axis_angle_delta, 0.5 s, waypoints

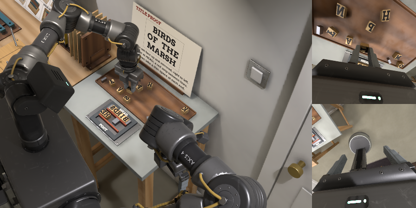R 344 -177 1259, 0 0 -100, 0 -100 0, 110. L 521 398 923, 0 0 -100, 43 -90 0, 25. Camera -18 -676 2347, 33 52 -79, 86 -51 1

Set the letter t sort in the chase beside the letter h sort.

right position: 0.0 0.0 0.0; rotation: 0.01 -0.02 -1.00 1.0
left position: -8.8 -5.0 0.3; rotation: 0.00 0.00 1.00 54.1; gripper: 0.0
